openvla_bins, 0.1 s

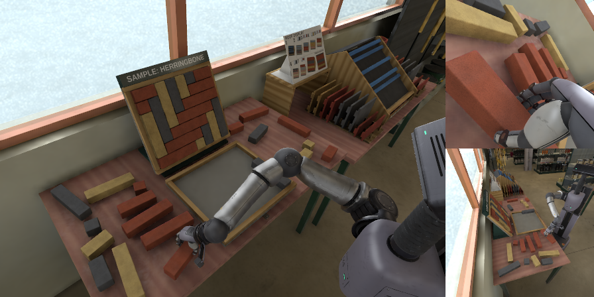R -118 337 902, -5 75 66, -86 -37 35, 42, tips 14 12 105, 18 67 105, 4 67 105, -11 67 102. Base. Camera 1720, 6 -75 -66

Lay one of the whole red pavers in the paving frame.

137 118 129 128 131 131 87 128 128 128 128 128 128 128 128 128 128 128 128 128 128 128
